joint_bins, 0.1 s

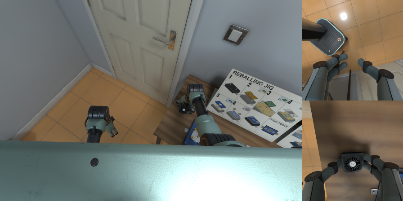R joints 15 -3 58 -3 -73 118, 473 -207 22, 0 0 -100, -44 -90 0, 49, tips 0 -34 145, 12 33 146, -12 33 147. L joints -18 -3 104 -4 -88 -141, 307 231 82, -3 3 -100, 77 64 -1, 24, tips 0 21 145, 12 -20 147, -12 -20 146. Torso joints 932. Base. Camera 115 2 872, 43 1 -90, 3 -100 0

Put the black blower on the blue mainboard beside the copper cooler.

125 128 140 128 119 127 69 128 128 128 128 128 128 128 128 128 128 128 128 128 128 128 48 128 128 128 128 128 128 128 128 128 128 128 128 128
